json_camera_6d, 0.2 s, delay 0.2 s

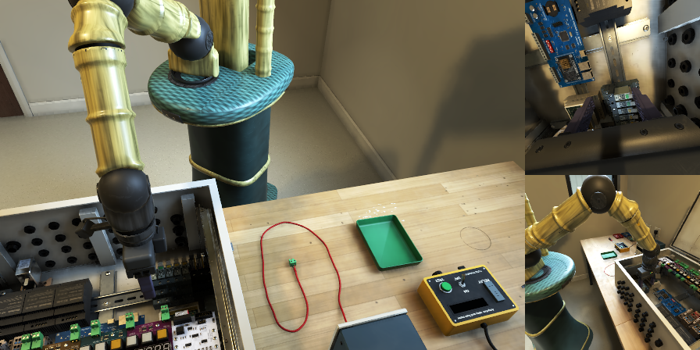R -220 194 729, -2 77 63, -25 -62 75, 67. Camera 746, 3 -73 -68
{"arm": {"position": [-0.220, 0.194, 0.729], "rotation": [-0.967, 0.141, -0.210, -0.252, -0.617, 0.745], "gripper": 0.067}}

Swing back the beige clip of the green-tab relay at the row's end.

{"arm": {"position": [-0.221, 0.199, 0.739], "rotation": [-0.968, 0.140, -0.210, -0.251, -0.617, 0.746], "gripper": 0.067}}
